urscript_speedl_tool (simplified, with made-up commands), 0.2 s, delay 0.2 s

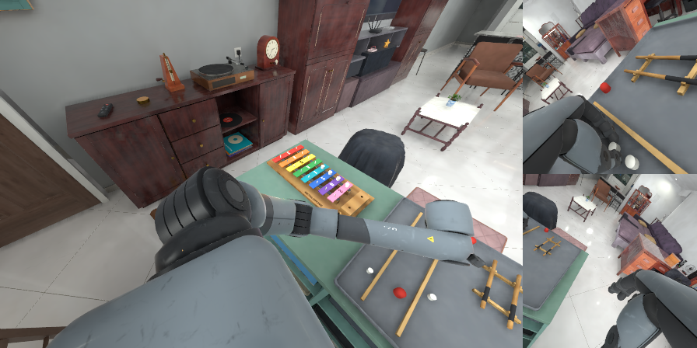R 488 211 -389, 0 100 0, 88 0 47, 96, tips 17 -13 122, 29 106 123, 6 107 125, -18 107 121. L 533 553 224, 0 100 -1, -95 -1 -33, 9, tips 17 -32 124, 25 -59 125, 6 -57 125, -13 -40 66. Base. Head 62 46. Camera 576, 0 72 70, 100 0 0

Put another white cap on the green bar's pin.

right: speedl(in_tool([0.000, 0.000, 0.000, 0.00, 0.00, 0.00]), a=5)
right: rq_move(0)
right: set_thumb([0.000, 0.000, 0.000])
right: set_index([0.000, 0.000, 0.000])
right: set_middle([0.000, 0.000, 0.000])
right: set_ring([0.000, 0.000, 0.000])
left: speedl(in_tool([0.000, 0.001, -0.048, 0.00, 0.00, 0.00]), a=5)
left: rq_move(255)
left: set_thumb([0.002, -0.031, -0.012])
left: set_index([-0.001, 0.016, -0.011])
left: set_middle([0.000, -0.007, -0.008])
left: set_ring([0.000, 0.000, 0.000])
set_base([0.000, 0.000, 0.00])
set_head([0.00, 0.00])
